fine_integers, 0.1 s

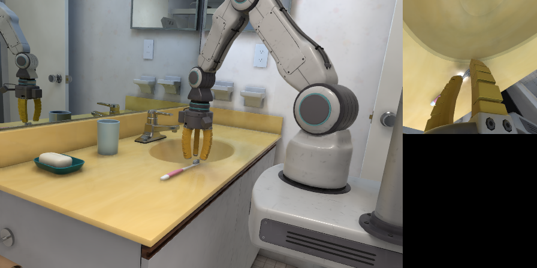R 410 -151 763, -1 0 -100, -59 -81 0, 34. Camera 71 683 1022, 36 -91 -20, -92 -38 9
40953,-15071,76312,-29850,9772,142,3353

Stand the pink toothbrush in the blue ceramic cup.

40954,-15055,74607,-29856,9773,-13,3196
